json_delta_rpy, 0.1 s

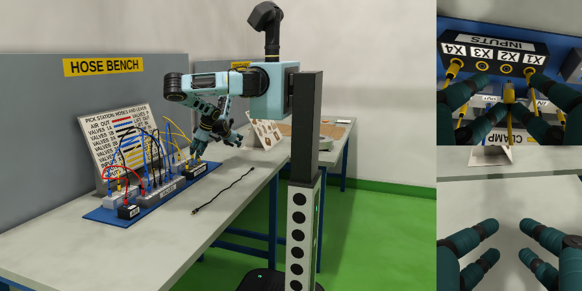R 324 -238 116, -5 -83 -56, -100 6 -1, 20, tips 19 -18 131, 19 18 131, -19 18 131, -19 -18 131. L 403 71 126, 37 5 -93, -14 99 0, 40, tips 19 28 131, 19 -28 131, -19 -9 132, -19 9 131. Base. Camera -387 1446 574, 42 -87 -25, -90 -43 -2

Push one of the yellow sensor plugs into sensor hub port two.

{"right": {"position": {"x": -1.4, "y": -4.1, "z": -2.7}, "rotation": {"roll": -2.5, "pitch": 0.2, "yaw": 0.0}}, "left": {"position": {"x": 1.6, "y": -0.7, "z": -6.0}, "rotation": {"roll": 0.1, "pitch": -0.4, "yaw": 0.3}}}
